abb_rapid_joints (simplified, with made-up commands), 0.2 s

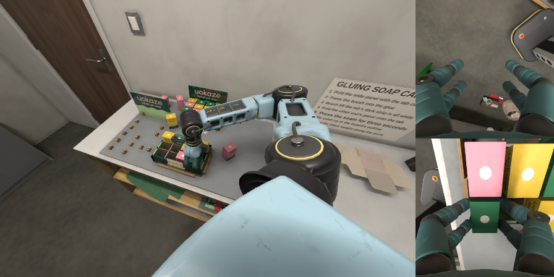R joints 61 71 -79 128 -108 83 -59, 363 -244 94, 1 0 -100, 44 -90 0, 36, tips 19 -26 131, 19 26 132, -19 26 131, -19 -26 131. L joints 96 85 -87 113 -86 98 -103, 403 391 239, 0 -1 -100, -65 -76 1, 58, tips 18 37 131, 19 -37 131, -19 -37 131, -19 37 131. Torso joints 722. Base. Head -46 50. Camera 106 -55 617, 44 -46 -77, -72 -70 0
T_ROB_R: MoveAbsJ [61.3,70.6,-78.8,128.3,-107.7,82.9,-58.5], v10, fine, tool0;
T_ROB_R: g_MoveTo 36.0;
T_ROB_R: Set_thumb [18.6,-25.9,130.8];
T_ROB_R: Set_index [18.6,26.3,131.5];
T_ROB_R: Set_middle [-18.6,26.0,131.0];
T_ROB_R: Set_ring [-18.6,-26.4,131.2];
T_ROB_L: MoveAbsJ [95.9,85.1,-87.0,112.5,-85.8,97.7,-102.7], v10, fine, tool0;
T_ROB_L: g_MoveTo 58.1;
T_ROB_L: Set_thumb [18.5,36.8,131.0];
T_ROB_L: Set_index [18.6,-37.5,131.1];
T_ROB_L: Set_middle [-18.6,-37.2,131.2];
T_ROB_L: Set_ring [-18.6,37.0,130.9];
Set_torso [721.6];
Set_base [0.0,0.0,0.0];
Set_head [-45.9,50.1];

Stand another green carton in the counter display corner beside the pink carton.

T_ROB_R: MoveAbsJ [61.3,70.6,-78.8,128.4,-107.7,82.9,-58.5], v10, fine, tool0;
T_ROB_R: g_MoveTo 45.4;
T_ROB_R: Set_thumb [18.6,-32.8,130.8];
T_ROB_R: Set_index [18.6,33.9,131.5];
T_ROB_R: Set_middle [-18.6,33.5,131.0];
T_ROB_R: Set_ring [-18.6,-33.3,131.2];
T_ROB_L: g_MoveTo 58.6;
T_ROB_L: Set_thumb [18.5,37.0,131.0];
T_ROB_L: Set_index [18.6,-37.7,131.1];
T_ROB_L: Set_middle [-18.6,-37.7,131.2];
T_ROB_L: Set_ring [-18.6,37.1,131.0];
Set_base [-0.1,-0.2,0.0];
Set_head [-45.8,50.1];
